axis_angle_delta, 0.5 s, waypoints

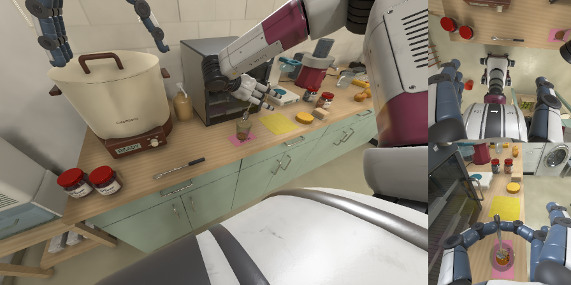R 554 -413 214, 16 -86 -49, -98 -18 1, 1, tips 0 -13 129, 23 84 142, 0 7 131, -23 83 142. L 460 -5 417, 0 0 -100, 0 -100 0, 126, tips 0 76 145, 23 -74 147, 0 -74 147, -23 -74 147. Camera 141 -35 466, 65 -30 -70, -42 -91 0

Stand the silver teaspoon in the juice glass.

right position: 0.2 0.2 -5.4; rotation: -0.91 0.42 0.00 0.5; gripper: 0.0; thumb: 0.0 0.3 -0.1; index: 0.0 0.1 0.0; middle: 0.0 -0.5 -0.3; ring: 0.0 0.0 0.0
left position: 0.0 0.0 0.0
